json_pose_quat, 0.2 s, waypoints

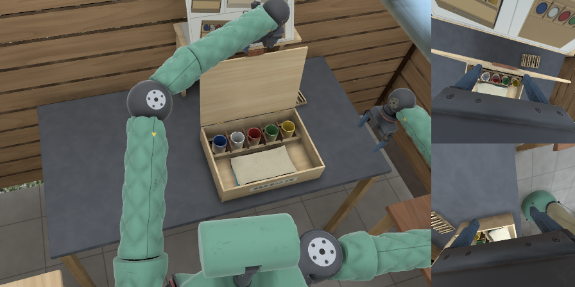R 453 -725 211, 1 21 -98, -100 5 0, 110. L 799 -374 448, 30 -2 -95, -4 -100 1, 88. Base. Camera -148 207 1450, 50 -24 -83, -34 -94 7
{"right": {"position": [0.453, -0.725, 0.211], "rotation": [0.075, -0.684, 0.722, 0.072], "gripper": 0.110}, "left": {"position": [0.799, -0.374, 0.448], "rotation": [0.006, 0.988, -0.018, 0.153], "gripper": 0.088}, "base": [0.000, 0.000, 0.000]}

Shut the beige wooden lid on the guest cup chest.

{"right": {"position": [0.453, -0.724, 0.212]}, "left": {"position": [0.804, -0.376, 0.451], "rotation": [0.004, 0.988, -0.024, 0.154]}}
